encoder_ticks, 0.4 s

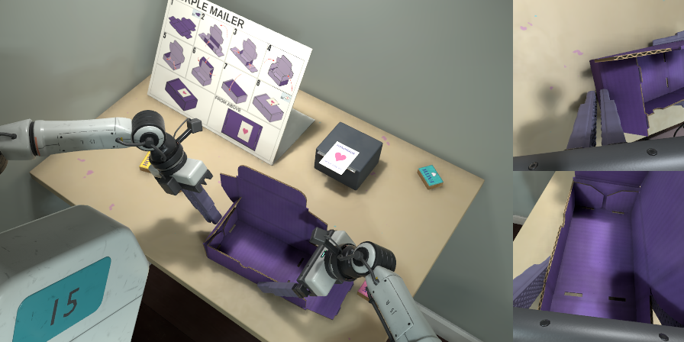R joints 102 41 -111 90 -39 48 -64, 508 -46 20, 0 72 -70, 100 0 0, 120. L joints 117 44 -113 96 -57 63 -138, 506 127 65, 10 -42 -90, -4 -91 42, 7. Torso joints 197. Base. Camera -15 -336 1087, 52 34 -78, 54 -84 -1
3209,2514,781,3075,1602,2595,1316,120,3378,2544,759,3139,1394,2761,482,7,197,0,0,2048

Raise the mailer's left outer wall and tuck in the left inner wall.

3214,2485,777,3074,1589,2581,1343,116,3299,2642,819,3131,1479,2727,348,29,197,0,0,2048
